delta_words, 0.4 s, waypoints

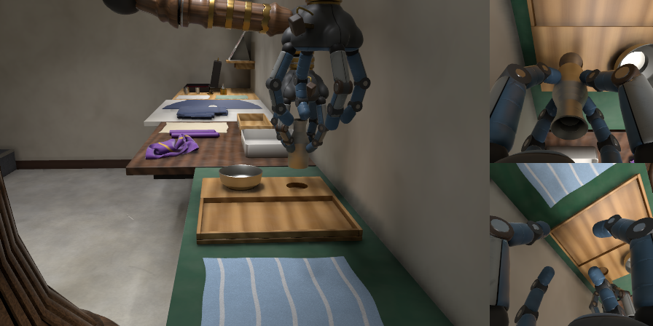R 128 108 724, 0 100 0, -26 0 96, 88, tips 0 -54 179, 54 0 179, 0 54 179, -54 0 179. L 134 223 1009, 0 100 0, -66 0 -75, 44, tips 0 30 179, 33 0 179, 0 -33 179, -30 0 178. Base. Camera 1159, 0 26 96, 100 -1 0

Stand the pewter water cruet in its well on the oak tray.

R right 0 tipaway 0 open 1t500500500i500500500m500500500r500500500 L down 13 near 1 tipaway 0 close 14t500485493i478502489m500521490r519500491 B500500500
